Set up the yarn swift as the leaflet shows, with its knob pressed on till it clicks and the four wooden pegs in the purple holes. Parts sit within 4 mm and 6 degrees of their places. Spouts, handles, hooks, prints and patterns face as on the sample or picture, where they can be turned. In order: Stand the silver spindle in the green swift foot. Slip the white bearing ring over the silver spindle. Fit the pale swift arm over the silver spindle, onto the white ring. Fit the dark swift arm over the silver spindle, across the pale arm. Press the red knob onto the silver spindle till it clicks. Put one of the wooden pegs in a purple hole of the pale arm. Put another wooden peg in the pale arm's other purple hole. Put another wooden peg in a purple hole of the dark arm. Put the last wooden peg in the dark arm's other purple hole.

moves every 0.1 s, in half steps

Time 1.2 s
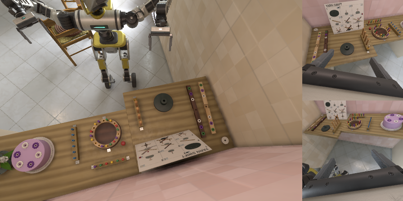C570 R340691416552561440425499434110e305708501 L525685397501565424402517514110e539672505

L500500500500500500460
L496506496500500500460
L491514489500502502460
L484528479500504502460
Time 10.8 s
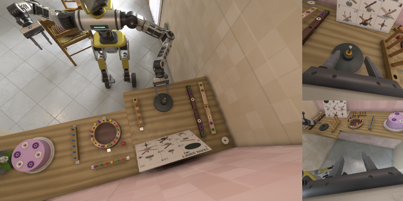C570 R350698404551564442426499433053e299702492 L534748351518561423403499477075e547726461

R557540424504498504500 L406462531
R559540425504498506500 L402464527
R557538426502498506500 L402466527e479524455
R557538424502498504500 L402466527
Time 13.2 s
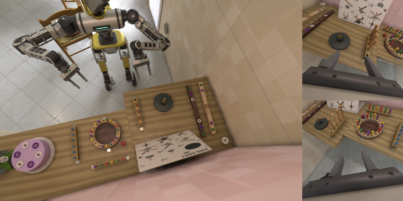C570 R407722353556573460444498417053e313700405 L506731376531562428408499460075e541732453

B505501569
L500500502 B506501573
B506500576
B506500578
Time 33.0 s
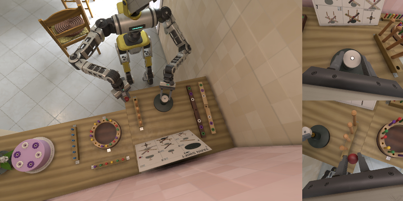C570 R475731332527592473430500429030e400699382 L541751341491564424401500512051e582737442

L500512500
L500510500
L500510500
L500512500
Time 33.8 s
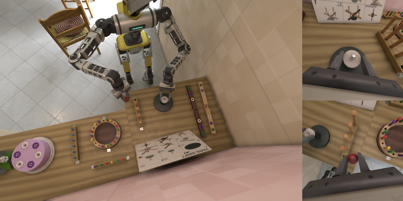C570 R475731332527592473430500429030e400699382 L541756341491564424401500512051e582739443

L500512500
L500510500
L500510500
L500508500
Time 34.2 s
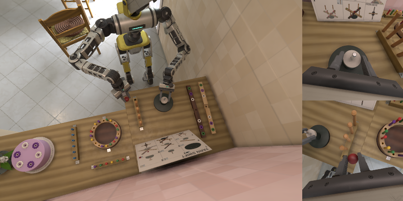C570 R475731332527592473430500429030e400699382 L541758341491564424401500512051e581740443

L500506500
hold
hold
L500500500500500502523
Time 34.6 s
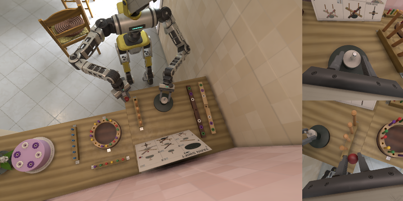C570 R475731332527592473430500429030e400699382 L541759341491564424401500512051e581740444

hold
L500500500
hold
L500498500
L500490500
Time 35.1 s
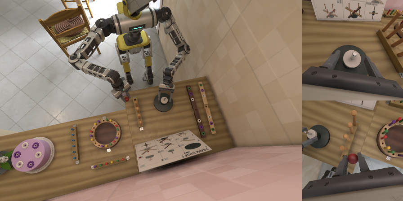C570 R475731332527592473430500429030e400699382 L541759341490564424401499512074e581740444

L500476500
L500456500
L506440500
L530438502500498500500
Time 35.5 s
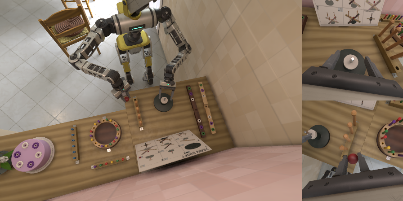C570 R475731332527592473430500429030e400699382 L542748341490564424401499512074e582736442

L558450504500494500500
L581482506500492500500
L595510505500492500500
L599524505500492500500
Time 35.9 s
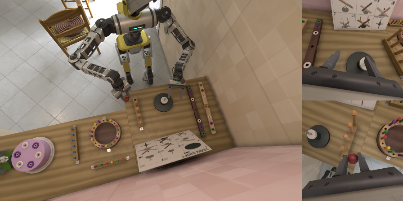C570 R475731332527592473430500429030e400699382 L561745342495564423400500506074e589733447

L599524507498492500500
L599526507500490500500
L599524507500490500500
L599526507500492500500
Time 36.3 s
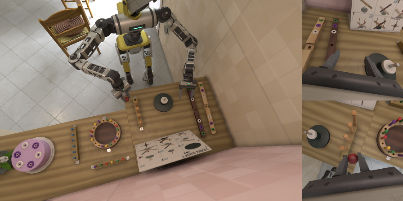C570 R475731332527592473430500429030e400699382 L580750344500564423400499500074e595732455

L601526507500492498500
L599524507498490498500
L599524507498490500500
L599524507500492500500
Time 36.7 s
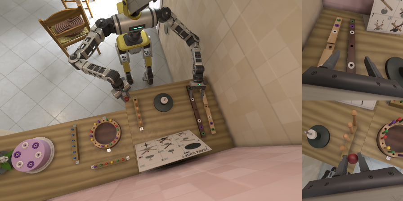C570 R475731332527592473430500429030e400699382 L605757345505563423400499492074e598731459

L597524505500492500500
L585520506500492500500
L569518505500492500500
L548512502
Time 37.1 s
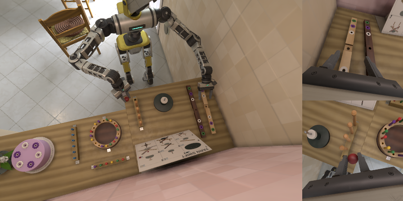C570 R475731332527592473430500429030e400699382 L622761347510563423401499487074e598730459

L530508502
L514502501500498498500
hold
hold
